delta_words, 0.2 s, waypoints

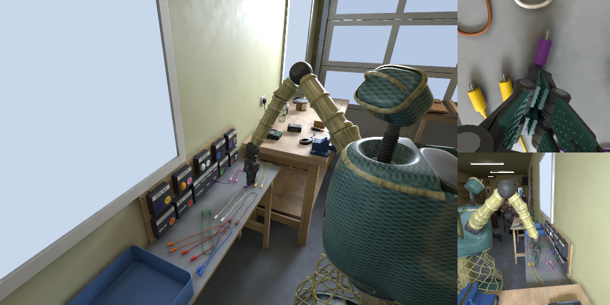R 118 918 1295, -3 100 -3, -62 1 79, 0. Base. Camera 942, -1 48 88, 100 2 0

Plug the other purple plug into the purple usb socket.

R right 40 up 70 away 40 tipaway 0 open 1 B500500500
